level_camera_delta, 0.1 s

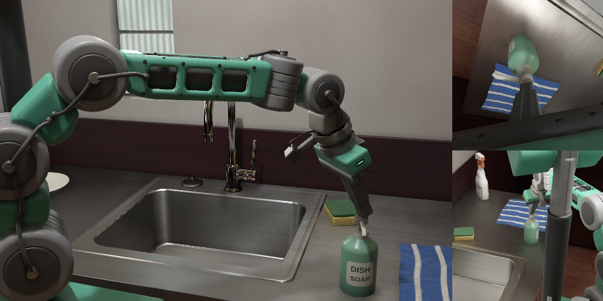R 250 408 925, 39 91 15, -35 0 94, 0. Camera 577, -1 30 96, 100 2 0

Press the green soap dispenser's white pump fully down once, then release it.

R498526499499500504500
